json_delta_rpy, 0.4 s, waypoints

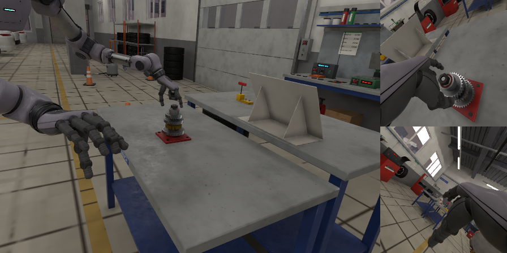R 538 -237 259, 66 -27 -70, 68 -20 71, 96, tips 15 -12 123, 26 105 124, 5 106 125, -16 106 122, -40 102 103. L 449 518 171, 2 -3 -100, -100 -3 -1, 48, tips 15 -13 124, 26 -110 121, 5 -43 74, -11 -40 66, -27 -37 59. Base. Camera 768 -603 484, -17 92 -34, 98 21 7

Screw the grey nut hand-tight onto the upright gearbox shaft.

{"right": {"position": {"x": -1.6, "y": -1.5, "z": -0.5}, "rotation": {"roll": -0.1, "pitch": 0.1, "yaw": 0.0}}, "left": {"position": {"x": -1.8, "y": -2.3, "z": -1.2}, "rotation": {"roll": -0.1, "pitch": 0.2, "yaw": 0.3}, "grip": 0.25, "thumb": {"thumb_x": 0.1, "thumb_y": -0.3, "thumb_z": 0.0}, "index": {"index_x": -2.7, "index_y": 31.1, "index_z": 3.8}, "middle": {"middle_x": 0.0, "middle_y": 0.0, "middle_z": 0.1}, "ring": {"ring_x": 0.0, "ring_y": 0.0, "ring_z": 0.1}, "little": {"little_x": 0.2, "little_y": 0.0, "little_z": -0.5}}, "base": {"forward": -0.4, "left": -0.1, "turn_left": 0.0}}
